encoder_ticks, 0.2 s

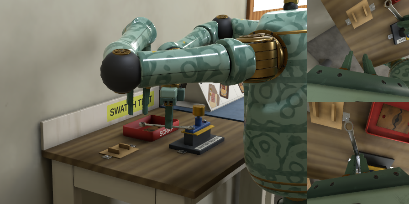R joints 101 4 -103 94 -115 91 -144, 411 50 937, 0 1 -100, 44 -90 -1, 13. L joints 91 57 -76 125 134 -124 -109, 398 236 1024, 1 1 -100, -64 -77 -1, 30. Torso joints 322. Base. Camera -387 1345 1387, 54 -81 -24, -83 -56 1
3192,2089,874,3116,741,3083,414,13,3081,2692,1187,3470,3575,642,813,30,322,0,0,2048

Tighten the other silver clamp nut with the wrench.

3187,2110,880,3128,731,3091,509,0,3081,2692,1187,3471,3575,641,814,30,322,0,0,2048
